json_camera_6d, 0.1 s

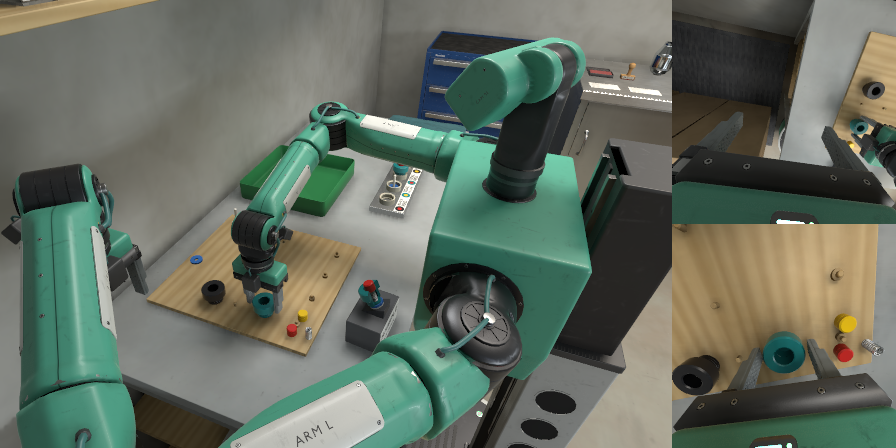R -164 179 957, -1 80 60, 91 25 -32, 63. L -335 134 625, -3 80 60, 35 -56 75, 110. Camera 767, 2 -80 -60
{"right": {"position": [-0.164, 0.179, 0.957], "rotation": [0.405, -0.550, 0.730, 0.914, 0.252, -0.317], "gripper": 0.063}, "left": {"position": [-0.335, 0.134, 0.625], "rotation": [-0.935, -0.235, 0.265, 0.353, -0.556, 0.752], "gripper": 0.110}}

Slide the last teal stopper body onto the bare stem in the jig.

{"right": {"position": [-0.164, 0.179, 0.957], "rotation": [0.405, -0.551, 0.730, 0.914, 0.251, -0.318], "gripper": 0.044}, "left": {"position": [-0.335, 0.134, 0.625], "rotation": [-0.935, -0.235, 0.266, 0.354, -0.556, 0.752], "gripper": 0.110}}
